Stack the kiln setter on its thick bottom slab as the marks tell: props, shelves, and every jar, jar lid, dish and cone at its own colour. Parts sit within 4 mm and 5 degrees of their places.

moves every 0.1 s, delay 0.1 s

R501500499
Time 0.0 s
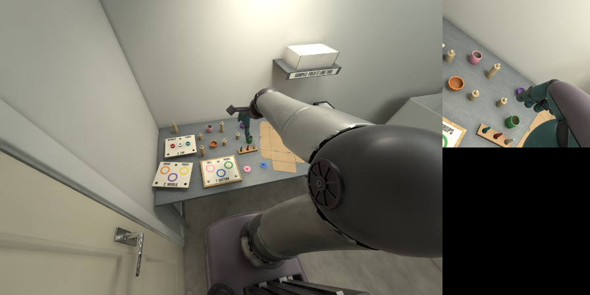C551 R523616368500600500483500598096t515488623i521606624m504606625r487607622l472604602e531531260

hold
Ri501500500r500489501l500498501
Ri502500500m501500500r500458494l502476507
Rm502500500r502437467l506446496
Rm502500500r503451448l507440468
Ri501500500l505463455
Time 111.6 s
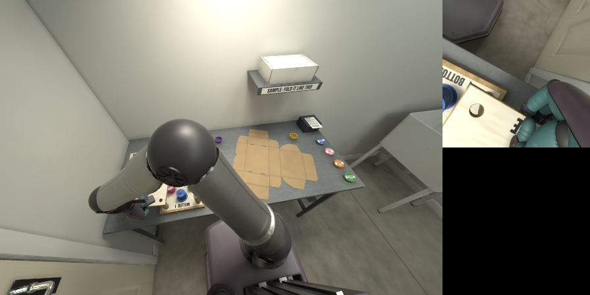C551 R423660302497569572501572431000t521544580i520539613m505542611r488548617l470564609e484546280

R562484507497496501500e552476495
R561489513497496501500e548480495
R557496519497496502500e541485497
R545511522e521494504
R530524522498497501500e501503512
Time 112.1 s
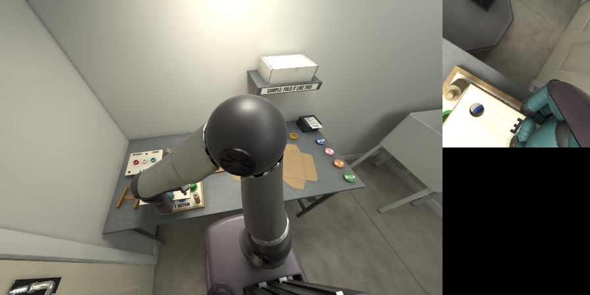C551 R447656307491573567504568427000t521544580i520539613m505542611r488548617l470564609e505536279

R516531516499498501500e487509516
R507528509e483510515
R503518502e487507508
Re493503503
hold
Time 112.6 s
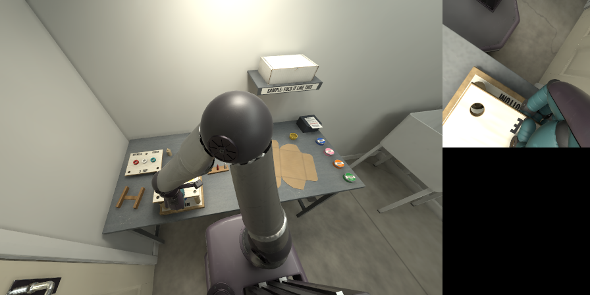C551 R453667312489575566505566425000t521544580i520539613m505542611r488548617l470564609e503538284

hold
R501503499501499501500
R502508499
R502511499
R502510499501499501500
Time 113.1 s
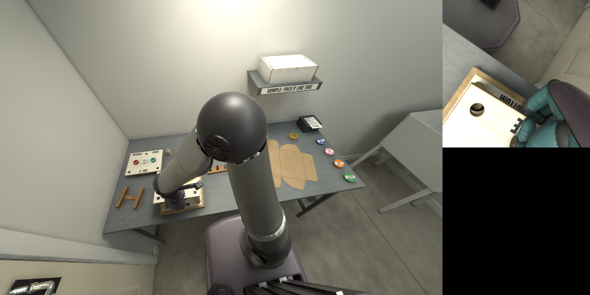C551 R453669312489574566505567426000t521544580i520539613m505542611r488548617l470564609e502539285

R501509499
R501508499
R501508499
R501507499
R501504499
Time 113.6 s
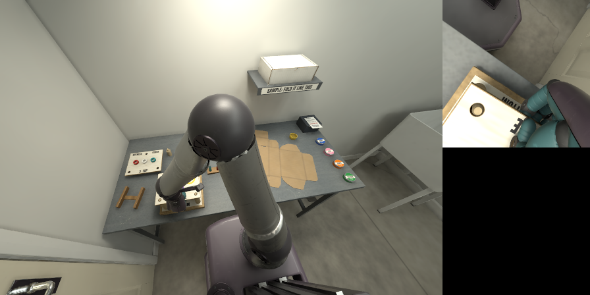C551 R453674312488574566506567426000t521544580i520539613m505542611r488548617l470564609e498541287

R502502499
hold
hold
R501498499
hold
Ri500505505m499507507r499504503l502500500
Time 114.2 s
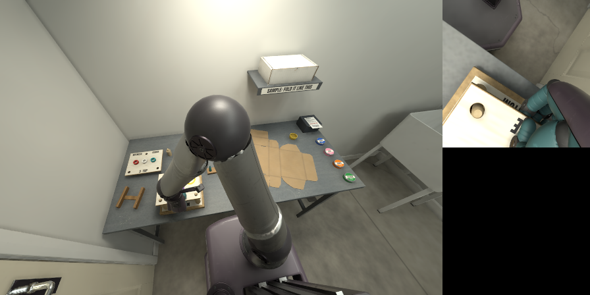C551 R453675312488574566506567426000t521544580i520538613m505541611r488548617l470564609e497542287

Rm499510508
Ri500507505m498513509
R501500499500500500500i499506504m499506506
Rm500499501
Ri500502503m501495499
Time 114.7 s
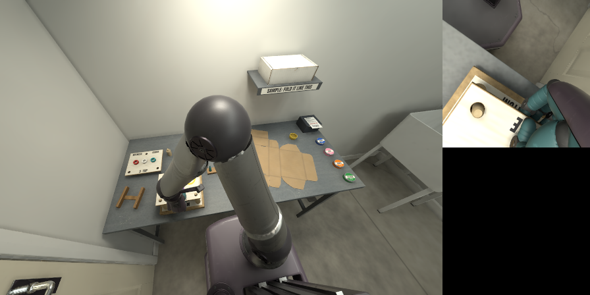C551 R453675312488574566505567426000t521544580i519547620m503553622r487552620l472564609e497541287

Ri501502502
hold
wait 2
R502498499503499498500
R502497497507497497500
R503497489508496497500
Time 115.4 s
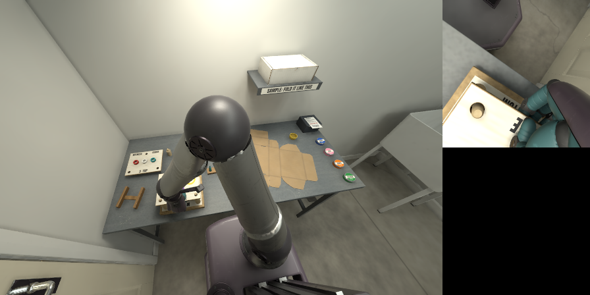C551 R453675312488574566506567426000t521544580i520550623m504549620r487552620l472564609e496542287

R504497479507496498500
R506497469
R508494463502499499500
R508485465
R507475470e525488480
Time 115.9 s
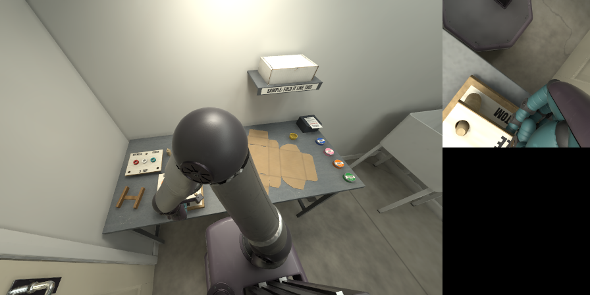C551 R454674304487568572511573433000t521544580i520550623m504549620r487552620l472564609e495540277

R505468478
R504468484
R502477490
hold
hold
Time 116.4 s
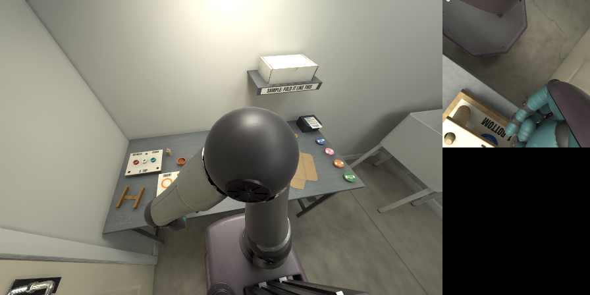C551 R456662294487568572512573433000t521544580i520550623m504549620r487552620l472564609e506535271

R501499500
hold
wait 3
R500500501
hold
hold
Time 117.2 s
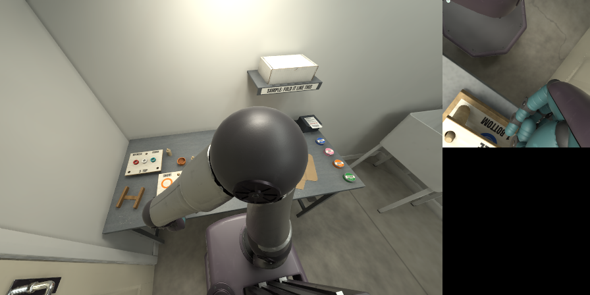C551 R456661294488568572512573433000t521544580i520550623m504549620r487552620l472564609e507535271

hold
hold
Rt500500502i501503501
Rt499498517i502516505m500508503r501497497l501499500
Rt497481538i502535506m500527508r502487483l504488494
Rt495458539i502541502m501545506r503485464l507475477
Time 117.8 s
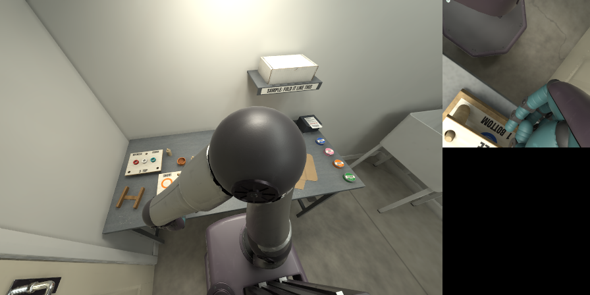C551 R456662294488568572512573433007t520542601i522568628m504559625r489546613l474560608e507535271

Rt496448523i502538496m502544501r501493458l506477462
Rt498462505m502530497r500502467l501489460
Rt499482498r500503487l500499476
Rr500500497l500502490
Rr500500498
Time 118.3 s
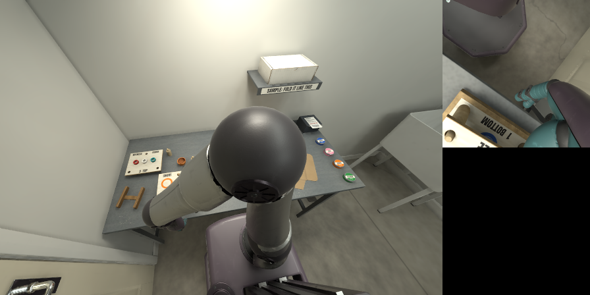C551 R456662294488568572512573433096t515489623i524606624m506605625r490539569l478538562e507535271

Rt500499500m500501500r500500498
hold
Rr500501499
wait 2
R504490510498504500500t500511501i500486501m500488500
R507482524496508500500
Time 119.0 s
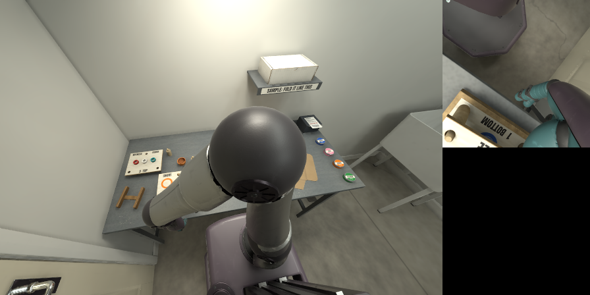C551 R456662294488568572512573433096t515488623i524606624m506606625r490540566l479539560e507535271

R512477546493515500500t500514500i500488500m500488500
R516480563491521500500t500509500i500499500m500493500
R518485576489526500500t500512501i499494501m500493500r500500499l500500499
R520490581488529501500t500504500i500495500m500496500
R521494583486532502500i500497500m500496500
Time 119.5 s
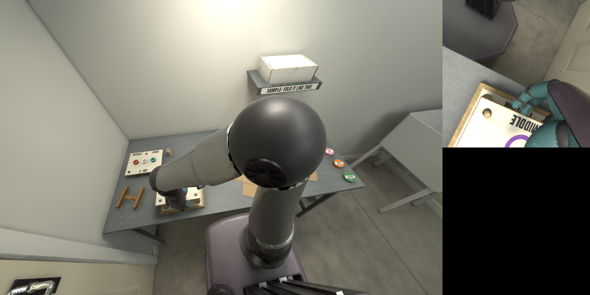C551 R461654313503575566496566425068t515506624i524591626m506590625r490540566l479539560e512534275

R521497584486534504500t500499500i500502500m500499500e485514543
R522500584486535506500t501516499i499494500m500492499r500501499l500500499
R522503584487536508500t500499500i500498500m500499500r500500501l500500501
R523505583487537509500t500496500r500500501
R523507583488537510500
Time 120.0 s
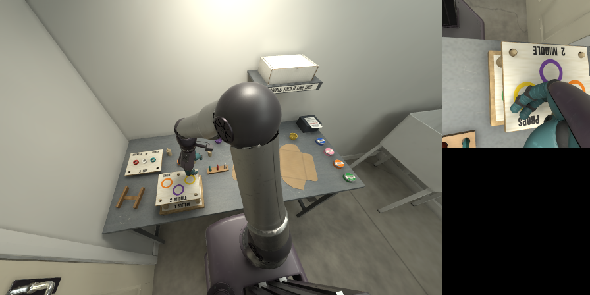C551 R470654347525588541455548425052t516516624i523584626m506583625r490540565l478539559e508540294

R524510582489537512500
R524512581491537513500
R525516580493536514500e515541556
R525519579494535514500e518545554
R524524577496534514500e521549551
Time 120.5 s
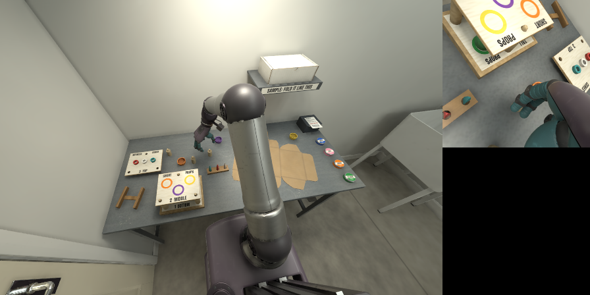C551 R479659380524596512415526455062t515508625i524585626m506586625r490540566l478539560e511554319

R524529575498532514500e524552548
R522538570499530513500e524556544
R520545562500527512500e523557539
R514547545501521510500e518550530
R509543527502516507500
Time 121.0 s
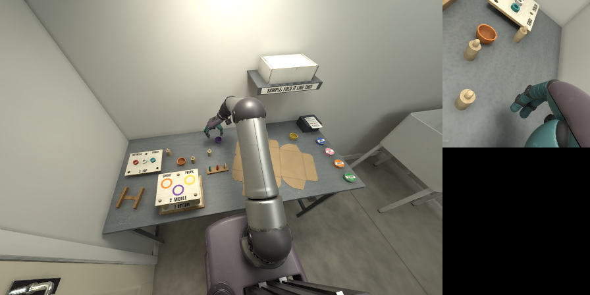C551 R488672411507600499400507498062t515508625i524585626m506586625r490540566l478539560e520576339

R503529511502509504500
R500515503
hold
R500500499
hold
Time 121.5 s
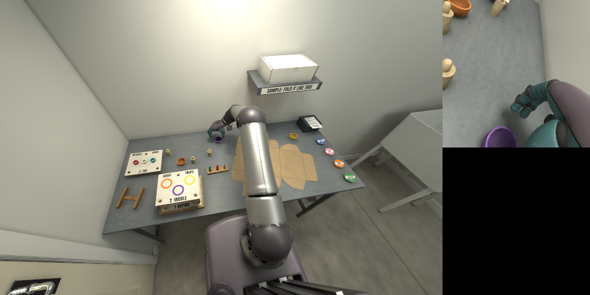C551 R490684418500600500401500512062t515508625i524585626m506586625r490540566l478539560e523586344

hold
hold
hold
R500499498
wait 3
R505506501
R509512502
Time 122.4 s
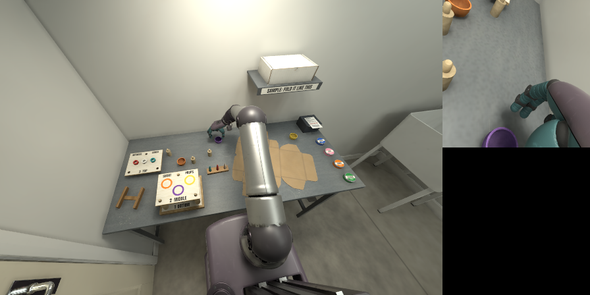C551 R490684418500600500401500512062t515508625i524585626m506586625r490540566l478539560e523586343

R509519502499500501500
R505519501
R502515499
hold
hold
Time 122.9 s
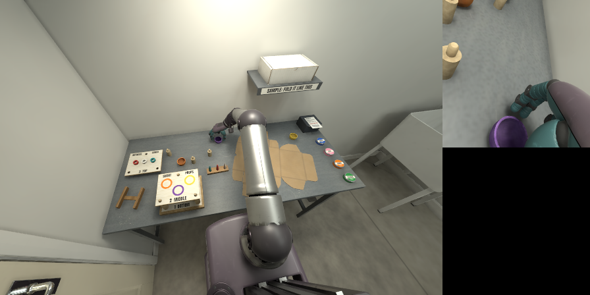C551 R492691419499600499401500512062t515508625i524585626m506586625r490540566l478539560e525591346

hold
Rt500505500i500497500m500495500
hold
Ri500497500m500495500
Rt500504500i500496500m500495500
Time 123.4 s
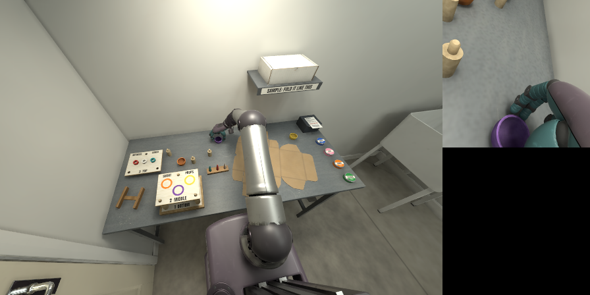C551 R492691419499600499401499512055t515512625i524583626m506581625r490540566l478539560e525592346

Rt500504500i500496500m500495500
Rt500504500i500495500m500495500
Rt500504500i500495500m500495500
Rt500499500i500494500m500501500
Ri500494500m500501500
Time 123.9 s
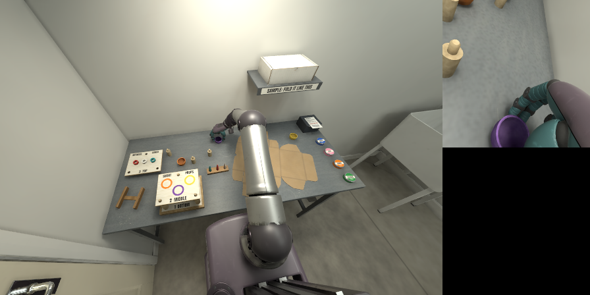C551 R492691419499600499401499512046t515515625i524576626m506576626r490540566l478539560e525592346

Rt500502499i500498499m500498499
Rt500508499i500498499m500496499r500500499l501500499
Rt501513499i500496499m500494499r500500497l501500497
R500497499t501513498i499494499m500494499
R499485498500499500500r500500497l501500497
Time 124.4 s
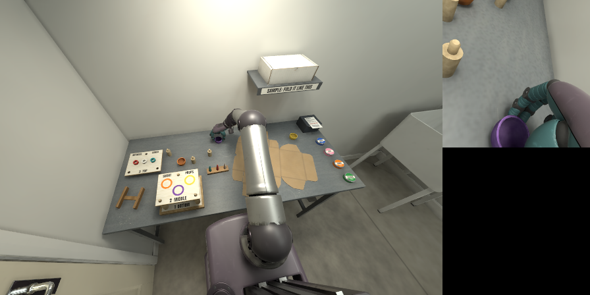C551 R492691419499600499401500512044t515516624i524574625m506576625r490540564l479539558e525592346

R498471495500497500500m500493498r500500497l501500497
R494458485501494500500i499493499r500500497
R489452473500490500500t500512499r500500497l500500498
R483454460500487500500
R479459452500485500500i500494499m500494499r500501497l500500498e489456474
